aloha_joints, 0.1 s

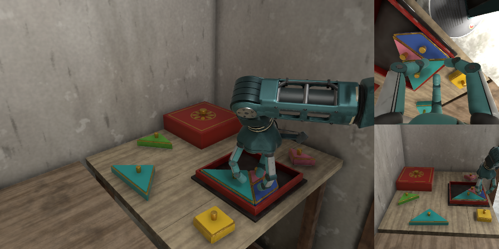R joints -54 -13 101 -39 -100 -74, 255 124 83, 2 1 -100, -59 81 0, 37, tips 0 -27 152, 23 14 152, -23 13 152. Torso joints 840. Base. Camera -234 416 489, 88 -23 -42, -27 -96 -3
[-0.947, -0.221, 1.769, -0.679, -1.738, -1.294, 0.25, 0.000, -0.027, 0.152, 0.023, 0.014, 0.152, -0.023, 0.013, 0.152, 0.840, 0.000, 0.000, 0.000]

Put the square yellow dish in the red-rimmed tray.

[-1.106, -0.133, 1.688, -0.645, -1.832, -1.186, 0.25, 0.000, -0.028, 0.152, 0.024, 0.014, 0.152, -0.023, 0.013, 0.153, 0.840, 0.000, 0.000, 0.000]
